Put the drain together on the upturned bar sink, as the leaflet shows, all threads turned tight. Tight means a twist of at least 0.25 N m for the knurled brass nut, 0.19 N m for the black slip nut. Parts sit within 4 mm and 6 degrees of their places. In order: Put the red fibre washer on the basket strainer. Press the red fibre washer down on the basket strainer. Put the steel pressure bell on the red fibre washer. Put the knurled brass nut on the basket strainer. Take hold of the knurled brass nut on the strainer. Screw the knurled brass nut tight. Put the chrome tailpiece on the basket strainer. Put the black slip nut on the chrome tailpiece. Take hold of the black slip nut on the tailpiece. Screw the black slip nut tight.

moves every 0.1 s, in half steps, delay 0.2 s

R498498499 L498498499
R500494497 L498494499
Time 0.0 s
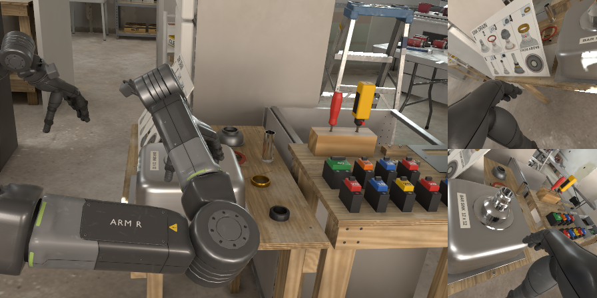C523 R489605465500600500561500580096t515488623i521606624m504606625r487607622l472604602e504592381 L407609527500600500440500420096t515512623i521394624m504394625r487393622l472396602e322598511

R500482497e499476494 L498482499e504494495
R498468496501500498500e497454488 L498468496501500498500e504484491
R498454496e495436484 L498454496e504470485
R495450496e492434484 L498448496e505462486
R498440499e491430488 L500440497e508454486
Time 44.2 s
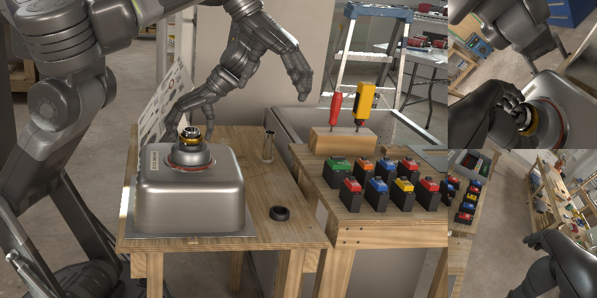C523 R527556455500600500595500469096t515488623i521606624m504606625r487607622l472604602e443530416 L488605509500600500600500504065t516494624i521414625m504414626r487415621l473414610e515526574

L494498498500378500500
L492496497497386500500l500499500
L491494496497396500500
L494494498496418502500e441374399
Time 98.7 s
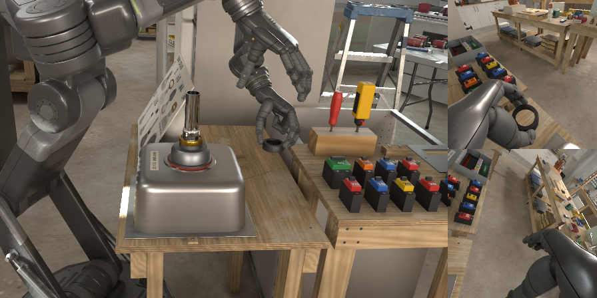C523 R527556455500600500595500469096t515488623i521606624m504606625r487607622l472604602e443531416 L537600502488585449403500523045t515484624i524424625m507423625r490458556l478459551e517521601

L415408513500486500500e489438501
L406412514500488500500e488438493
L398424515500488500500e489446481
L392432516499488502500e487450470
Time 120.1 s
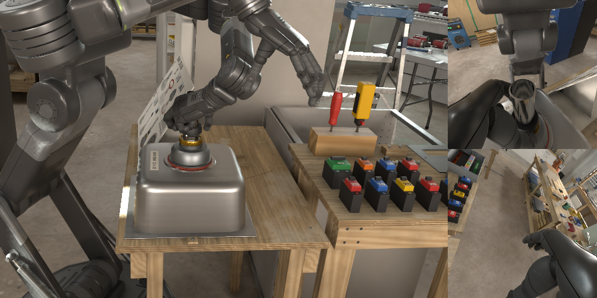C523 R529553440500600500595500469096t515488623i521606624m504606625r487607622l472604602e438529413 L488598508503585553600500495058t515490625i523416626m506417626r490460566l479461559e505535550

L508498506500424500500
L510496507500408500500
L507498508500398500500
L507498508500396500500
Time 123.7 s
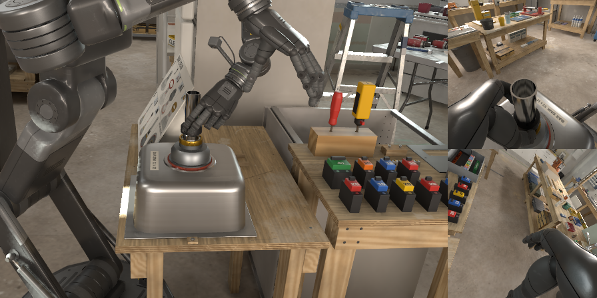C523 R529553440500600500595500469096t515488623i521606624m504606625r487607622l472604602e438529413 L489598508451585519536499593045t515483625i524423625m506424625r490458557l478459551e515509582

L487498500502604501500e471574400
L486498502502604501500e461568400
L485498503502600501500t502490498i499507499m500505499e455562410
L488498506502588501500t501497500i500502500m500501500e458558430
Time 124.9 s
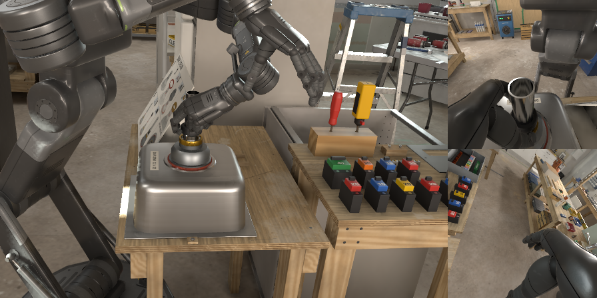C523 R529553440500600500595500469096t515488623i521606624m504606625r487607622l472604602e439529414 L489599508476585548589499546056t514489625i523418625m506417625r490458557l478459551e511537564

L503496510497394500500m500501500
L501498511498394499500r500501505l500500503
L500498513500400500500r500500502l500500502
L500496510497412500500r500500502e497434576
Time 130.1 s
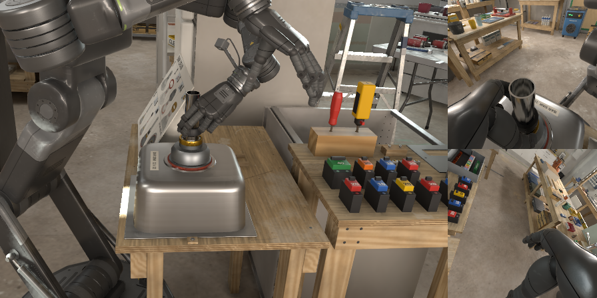C523 R529553440500600500595500469096t515488623i521606624m504606625r487607622l472604602e438529413 L489599509453585525545498589058t515490624i524417625m506417625r491460566l479461560e516537587

L497496508497430500500e498442552
Re500502500 L495496504497446500500e502404504
L496496502499452502500
L498496503500446500500
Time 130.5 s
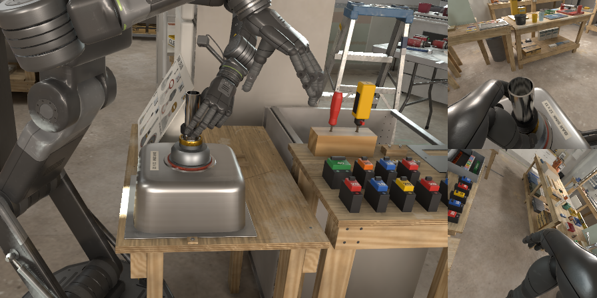C523 R529553440500600500595500469096t515488623i521606624m504606625r487607622l472604602e438529413 L489599509447585496492499600058t515490624i524417625m506417625r491460566l479461560e516529606

L496500505500432500500
L498498509500418497500e478402417
L498500509500406497500e487458437
L497500510501400498500t500497500i500503500m500503500e503520460
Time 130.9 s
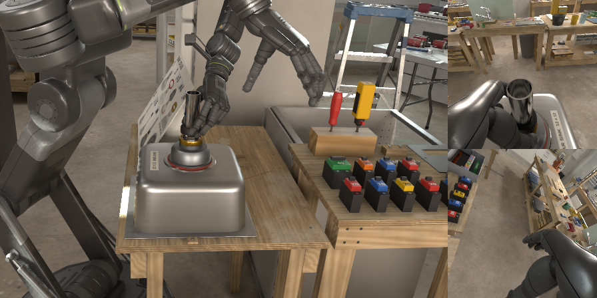C523 R529553440499600500595501469096t515488623i521606624m504606625r487607622l472604602e438529413 L488598509452584476454499589058t515490624i524417625m506417625r491460566l479461560e515505597

L494502511500398500500t500495500i500505500m500505500e518578473
L493502510500402500500t500495500i500505500m500505500e522620474
L491502506500414500500t500496500i500505500m500505500e516638469
L490498503500430500500t500496500i500505500m500505500e508630473
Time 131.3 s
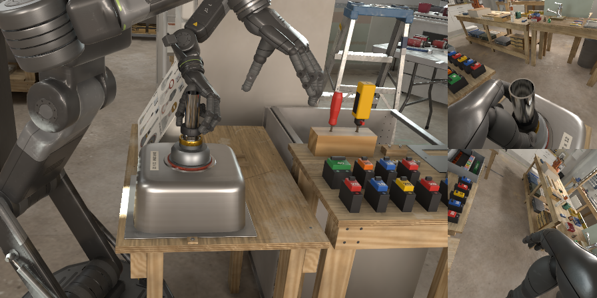C523 R529553440500600500595500469096t515488623i521606624m504606625r487607622l472604602e438529413 L488598509477585452410500543051t515487624i524421625m506420625r491460566l479461560e515505588

L494498501500474500500t501498500i500502500m500501500e504594518
L500498500500522500500t501492499i499504500m500503499r499499498l500500498e505540572
L507500498499566502500t501487498i499507499m500507498r500500497l500500497
L508498496497588500500t501486498i499508499r500500497l501500497
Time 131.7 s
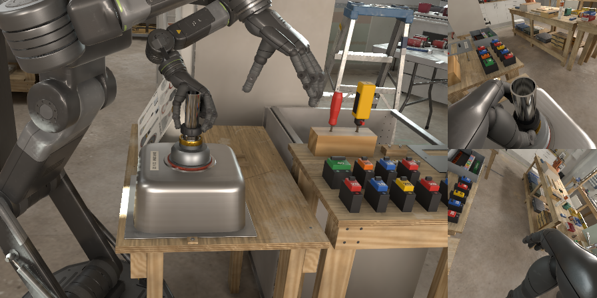C523 R529553440500600500595500469096t515488623i521606624m504606625r487607622l472604602e438529413 L488599510494586449401500511048t515485625i524422626m506422626r491460566l479461560e517527585

L506498495499598502500t501485497i499510498m500509498r500500497l501500497e492424577
L505498494499598502500t501485498r500500497e490418533
L503498492499602502500r500500497l500500498e490422493
L502498491499604502500i499509499r500500497l500500498
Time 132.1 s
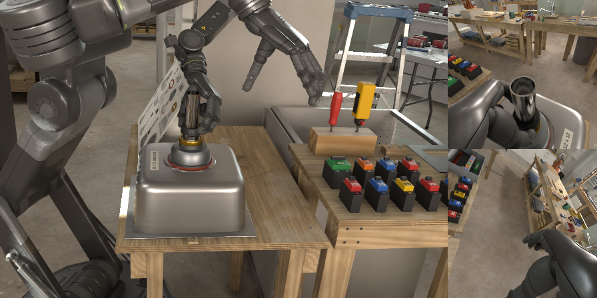C523 R529553441500600500595500469096t515488623i521606624m504606625r487607622l472604602e438529413 L489599510468585459421500562046t515483624i524422625m506423625r490460562l479461556e517520603

L499498492500604500500
L496496492502604501500r500499498l500499498
L493498492500604503500e499504406
L493496492500606503500e501536413
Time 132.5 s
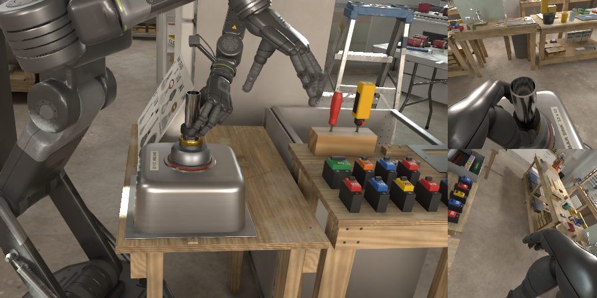C523 R529553440500600500595500469096t515488623i521606624m504606625r487607622l472604602e438529413 L489599509449585489478500597046t515484624i524423625m506424625r491460559l479461554e515507597

L489498494500604503500r499499499l500499499e502566418
L488498496502606501500e498584420
Re502498501 L488498499502604501500e490592417
L488498499502602501500r500499499l500499499e476580406
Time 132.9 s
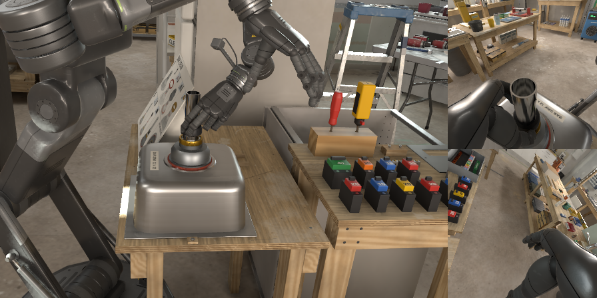C523 R529553440500600500595501469096t515488623i521606624m504606625r487607622l472604602e438529413 L489599508453585524546500589046t515484624i524423625m506424625r490459557l479459552e515511580

L487498500502604501500e464570399
L486498502502604501500t501486498i499507499m500507499e455568400
L486498505502594501500t501494500i500503500m500503500e456564419
L490498507500578500500t501500500i500499500m500499500r500501501l500501501e463548439
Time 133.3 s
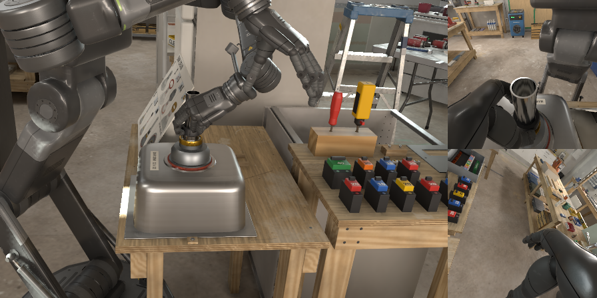C523 R529553440500600500595500469096t515488623i521606624m504606625r487607622l472604602e438528413 L489599508479585549592499540046t514484624i524423625m506423625r490458556l478458551e512526563

L495498506500534500500t500501500e483534479
L500498507500484500500t500501500i500498500m500498500e508518516
L505498506500438500500t500502500i500497500m500498500
L508500506500412500500t500503500i500496500m500496500
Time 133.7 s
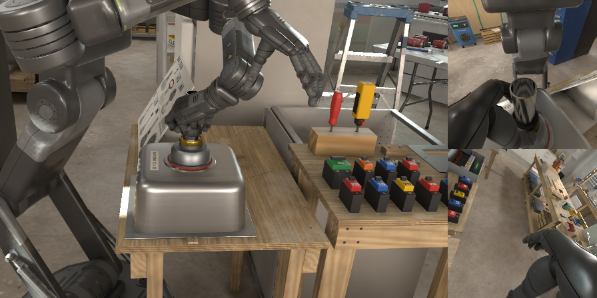C523 R528553440500600500595500469096t515488623i521606624m504606625r487607622l472604602e438529413 L488599508500585553600499502049t514486625i524422625m506422625r490459557l478459552e506536551

L508500506500400500500t501504500i500496500m500496500r500500502l501500502
L507498508498396499500m500497500r500501506l501502503
L504496508497394500500t501501500l501501505
L503496510497394500500r500500503
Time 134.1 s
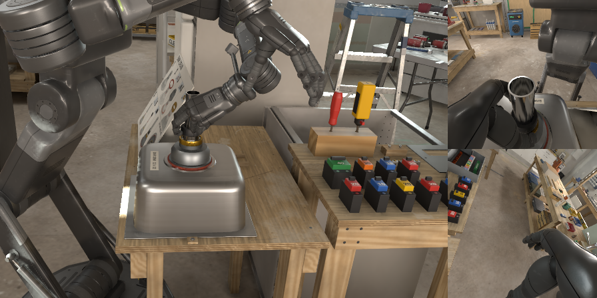C523 R529553440499600500595501469096t515488623i521606624m504606625r487607622l472604602e438529414 L489599508472584545584499555057t515489625i524418625m506417625r490459558l478459553e512537567

L501496511499396502500r500500502l500500503
L501498511500394500500r500500502
L500496510498406499500r500500502l500500502
L497496508497420500500r500500502e498418549
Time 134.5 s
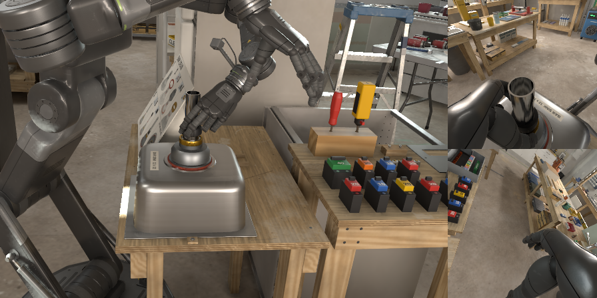C523 R529553440500600500595500469096t515488623i521606624m504606625r487607622l472604602e438529413 L489599509450585517530499595058t515490625i524417625m506417625r490460564l479461558e517535593

L494494505497434500500e498384496
L494496505499432502500
L496496505500424500500
L500500507500416500500e479400419
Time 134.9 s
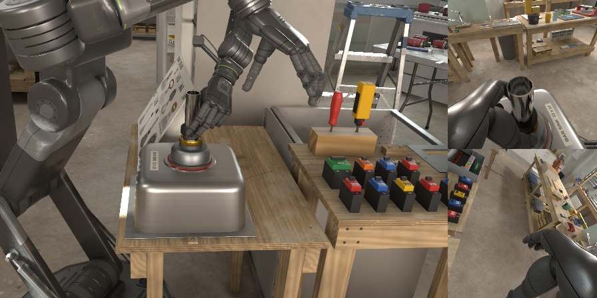C523 R529553440500600500595500469096t515488623i521606624m504606625r487607622l472604602e438529413 L488599509448585489478499598058t515490625i524417625m506417625r490460566l478461559e516520604

L501500508500408497500e488460440
L497502510500402497500t500498500i500503500m500503500e505524464
L494502511501398498500t500492500i500505500m500505500e518576473
L491502508501400498500t500495500i500505500m500505500e525624477
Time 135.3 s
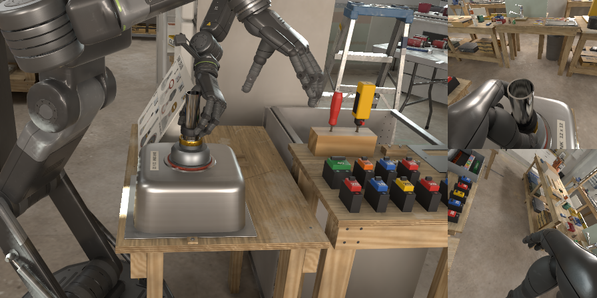C523 R528553440500600500595501469096t515488623i521606624m504606625r487607622l472604602e438529413 L488598509462584462429500571058t515490625i524417625m506417625r490460566l478461559e514500591

L491500506501414498500t500496500i500505500m500505500e517634471
L490500503500430500500t500501500i500501500m500505500e506632472
L494498501500476500500t500496499i499503499m500502499e502590517
L501500498499522502500t501490498i499505499m500504498r500500498l501500498e503546572
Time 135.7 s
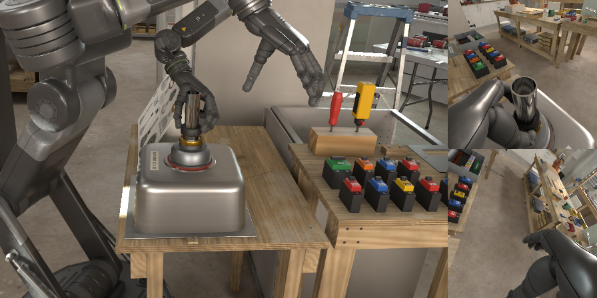C523 R529553440500600500595501469096t515488623i521606624m504606625r487607622l472604602e438529413 L488599510492585448401500516048t515485625i524422625m506422626r490460566l478461559e517518585

L506498499499566502500t501485497i499508499m500506498r500500497
L507498498497588500500t501487498m500507499r500500497l501500497e497440603
L506498495498596499500t501486498i499509499m500508499r500500497
L505498494500600500500r500500497l500500498
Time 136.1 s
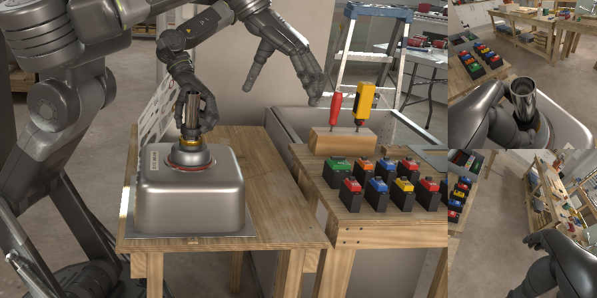C523 R529553440500600500595500469096t515488623i521606624m504606625r487607622l472604602e438529413 L488599510482585451406499534045t515483624i524422625m506423625r490460564l479461558e517527595

L503498492500602503500r500500497l500500498
L502498491500602503500r500500497l500500498
L499498492499604502500
L496496492499606502500t498485497m501506499r500499498l500499498e496474409
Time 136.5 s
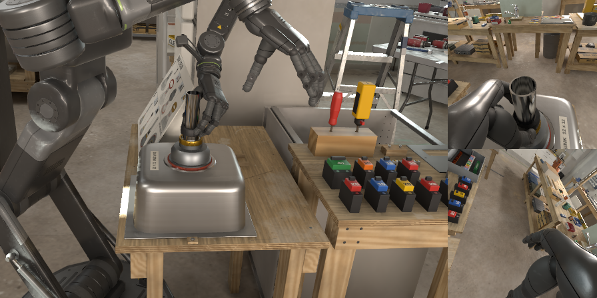C523 R529553440499600500595500469096t515488623i521606624m504606625r487607622l472604602e438529413 L489599509456585472446500584045t516483624i524423625m506424625r490460560l479460555e516513604

L493496492502608501500e497500405
L490498493503608502500e500536407
L486498495502608501500t495484497m501505499r499499498l500499498e501564413
L488498496502606501500e498582418
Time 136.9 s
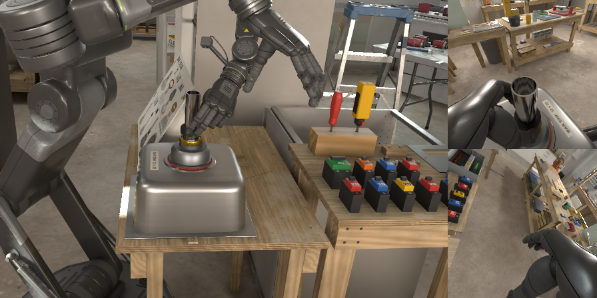C523 R529553440499600500595501469096t515488623i521606624m504606625r487607622l472604602e438529413 L490599508448585506512500599045t518484624i523423625m506424625r491459558l479459553e515506589

Re502502501 L486500499502608501500e490594412
L490500497502604501500t495485498i500507500m500507499r500498499e475582401
L490502497502606501500t492485498e463576394
L487502500502606501500e454566399
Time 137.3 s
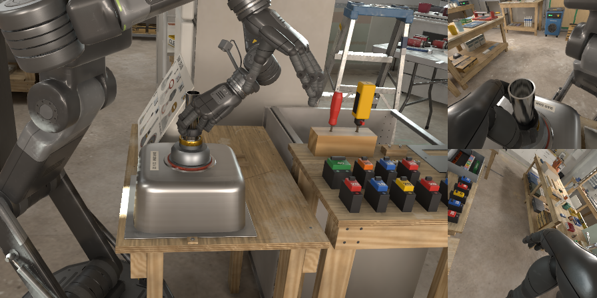C523 R528553440500600500595500469096t515488623i521606624m504606625r487607622l472604602e438529413 L489599508464585538572500569045t518483624i523423625m506423625r490459556l478459551e515519573

L490500500500594500500e456562416
L492500501500580500500t489486497m501508499e460550437
L494502501500552500500
L494502501500526500500
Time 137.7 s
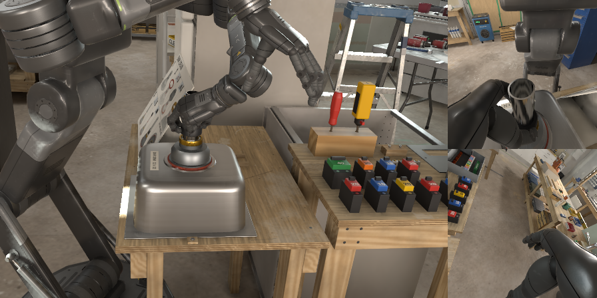C523 R528553440500600500595500469096t515488623i521606624m504606625r487607622l472604602e438529413 L488599508494585553599499512044t518483625i524425626m505423625r490457556l478459551e508532555

hold
hold
Lt494491498i500503499m501505499
Lt499498500i500501500m500501500
Lt500501500i500499500m500499500
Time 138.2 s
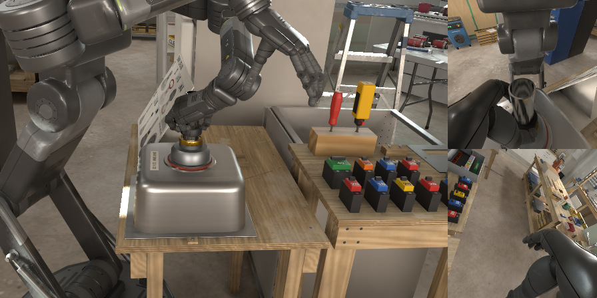C523 R529553440500600500595500469096t515488623i521606624m504606625r487607622l472604602e438529414 L488599508503584554600499495044t518483625i524424626m506423625r490457556l478459551e505535550

L499500502t500501500i500499500m500499500
Lt499502500i500498500m500498500
Lt499502500i500497500m500498500
Lt498507500i500492500m500493500r500501502l500501501
Lt498506500m500494500r500503503l501503503
Lt498504500i500496500m500497500r500502506l501502505
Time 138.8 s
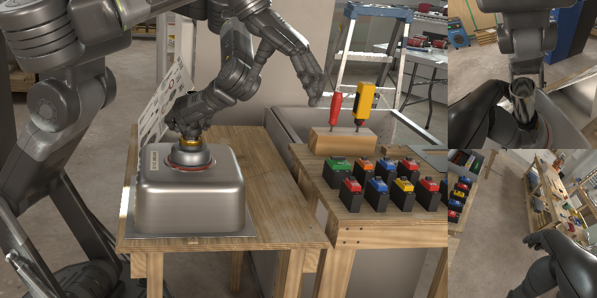C523 R529553440500600500595501469096t515488623i521606624m504606625r487607622l472604602e438529413 L488599508503584553600499495050t518486625i524422626m506420625r490457556l478459551e505535550

Lr500501504
L498492503t499500500m501501500l500500502e500506500
L498470503r500500502l500500502e504502511
L498444503e509498512
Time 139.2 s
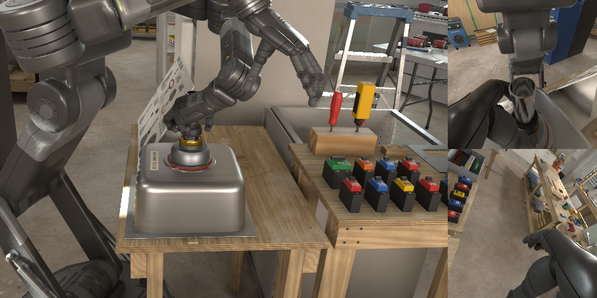C523 R529553440500600500595500469096t515488623i521606624m504606625r487607622l472604602e438529413 L488599508503585553600499495061t516491625i524415626m506415625r490460561l479461555e505535550

L498420503r500500502e510492513
L498408503r500500502l501500502e510478507
L499406502r500500502
L500416507500498500500r500500502e508450509
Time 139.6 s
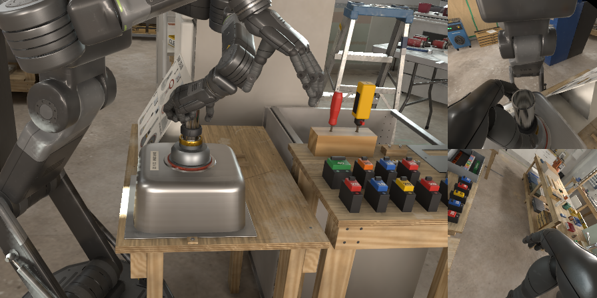C523 R529553440499600500595501469096t515488623i521606624m504606625r487607622l472604602e438529413 L488590508503585553600499495061t516491625i524415626m507416625r490460563l478461557e506535552

L502436524497490500500l500500501e520456530
L506454548496478499500r500500501e533450566
L512464580493456500500e548456625
L515464605488440499500e547460672
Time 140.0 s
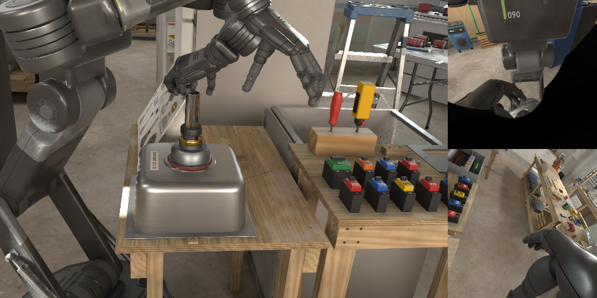C523 R529553440500600500595500469096t515488623i521606624m504606625r487607622l472604602e438529413 L488574509503585553600499497061t516491625i524415626m507416625r490460565l479461559e509527556

L516464621486426499500e536470714
L516468623485420496500e511488723
L513468621486422495500e484498719
L512468610489432494500
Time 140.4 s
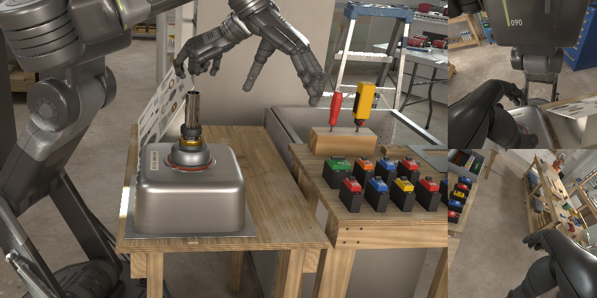C523 R529553440500600500595500469096t515488623i521606624m504606625r487607622l472604602e438528413 L490568526487589544595499531061t516491625i524415626m507416625r490460566l479461560e517519586

L509476590492450494500
L507484563495468496500
L503492532498486499500
L500496510
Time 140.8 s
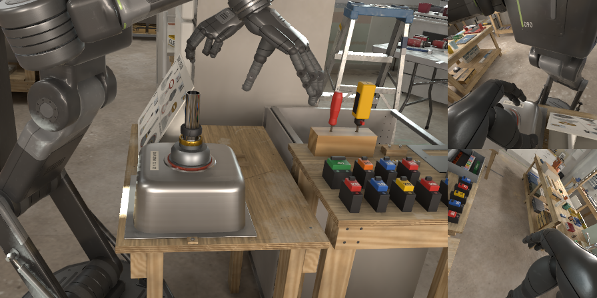C523 R529553441500600500595500469096t515488623i521606624m504606625r487607622l472604602e438528413 L492563547473592528571500570061t516491625i524415626m507416625r490460566l479461560e511518623

hold
hold
hold
hold
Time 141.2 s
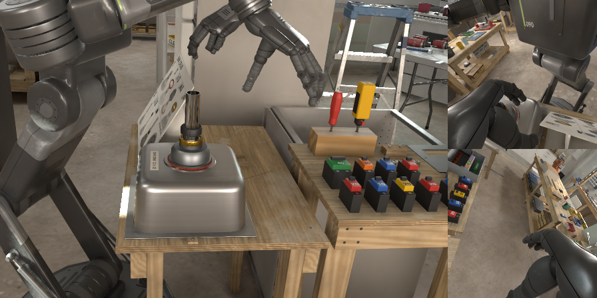C523 R529553440499600500595501469096t515488623i521606624m504606625r487607622l472604602e438529413 L493562551472593525567500575061t516491625i524415626m507416625r490460566l479461560e508518629

hold
hold
hold
hold
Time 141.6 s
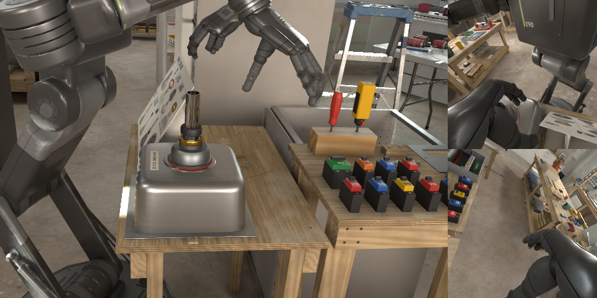C523 R529553440500600500595500469096t515488623i521606624m504606625r487607622l472604602e438528413 L492562551472593525567500574061t516491625i524415626m507416625r490460566l479461560e508518629

hold
hold
hold
hold
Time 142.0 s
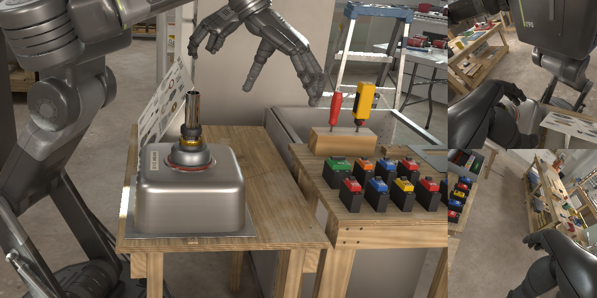C523 R529553440500600500595500469096t515488623i521606624m504606625r487607622l472604602e438528413 L492562551472593525567500574061t516491625i524415626m507416625r490460566l479461560e508518629

hold
hold
hold
hold
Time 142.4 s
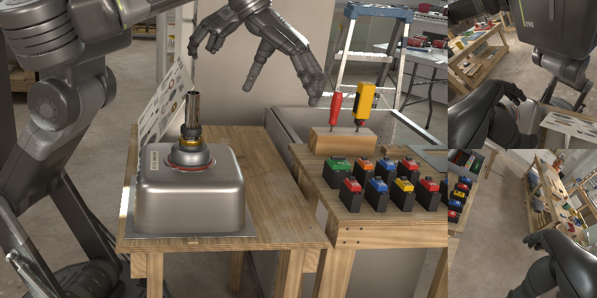C523 R529553440500600500595500469096t515488623i521606624m504606625r487607622l472604602e438528413 L492562551472593525567500574061t516491625i524415626m507416625r490460566l479461560e508518629

done
